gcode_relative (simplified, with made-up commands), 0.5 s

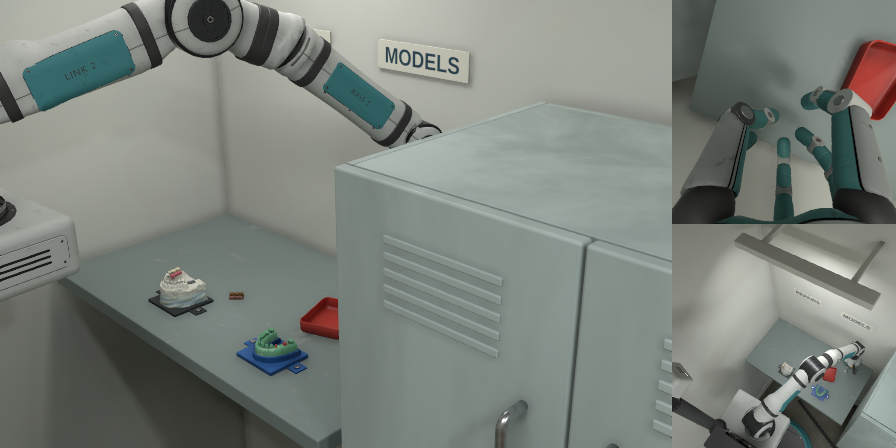R 688 -242 67, -1 1 -100, 45 89 0, 29, tips 0 -23 147, 43 -14 147, 13 19 147, -13 18 147, -43 -14 147. Base. Camera -332 -1017 695, 68 63 -37, 67 -74 -2

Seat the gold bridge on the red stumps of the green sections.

G91 G1 X19.4 Y-10.6 Z-16.5 A-0.1 B0.2 C-4.4 S29.3
